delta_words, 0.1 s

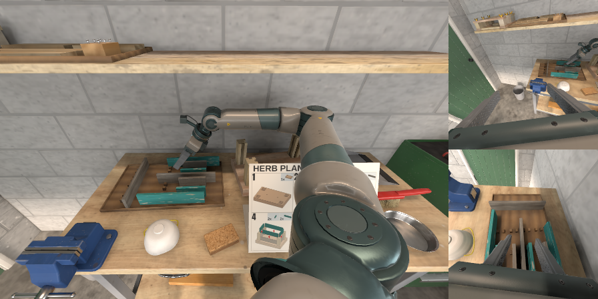R -192 465 577, -59 81 8, 15 1 99, 64. L -426 94 -151, -35 55 76, 92 2 40, 128. Base. Head -49 35. Camera 1490, 0 57 82, 100 0 0

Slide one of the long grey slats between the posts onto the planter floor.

R left 45 down 24 away 1 ccw 9 tipright 1 L right 0 tipaway 0 B500500500 E501500
